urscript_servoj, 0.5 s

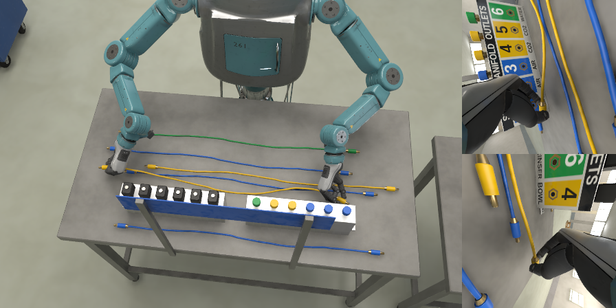R joints 44 50 -47 91 11 -76 12, 548 -466 45, -4 -72 -69, 99 8 -14, 2, tips 15 36 124, 15 61 126, 7 45 63. L joints 41 48 -50 100 14 -59 -7, 575 343 42, 39 62 -68, -77 62 13, 4, tips 15 -34 124, 16 -60 125, 7 -45 63. Torso joints 354. Base. Camera 1147 112 1427, -45 -10 -89, -13 99 -4
servoj([0.7630, 0.8720, -0.8232, 1.5889, 0.1836, -1.3261, 0.2051]) # right
rq_move(249) # right
set_thumb([0.015, 0.036, 0.124]) # right
set_index([0.015, 0.061, 0.126]) # right
set_middle([0.007, 0.045, 0.063]) # right
servoj([0.7211, 0.8453, -0.8696, 1.7532, 0.2453, -1.0362, -0.1151]) # left
rq_move(244) # left
set_thumb([0.015, -0.034, 0.124]) # left
set_index([0.016, -0.060, 0.125]) # left
set_middle([0.007, -0.045, 0.063]) # left
set_torso([0.354])
set_base([0.000, 0.000, 0.0000])

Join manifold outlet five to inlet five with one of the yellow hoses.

servoj([0.7170, 1.0492, -0.8007, 1.9421, 0.5032, -1.4503, -0.0042]) # right
rq_move(255) # right
set_thumb([0.017, 0.052, 0.119]) # right
set_index([0.018, 0.044, 0.120]) # right
servoj([0.7735, 0.9931, -0.9232, 2.0363, 0.5289, -1.2255, -0.2832]) # left
rq_move(255) # left
set_thumb([0.017, -0.045, 0.121]) # left
set_index([0.018, -0.051, 0.122]) # left
set_middle([0.007, -0.045, 0.062]) # left
set_torso([0.355])
set_base([0.000, 0.000, 0.0001])
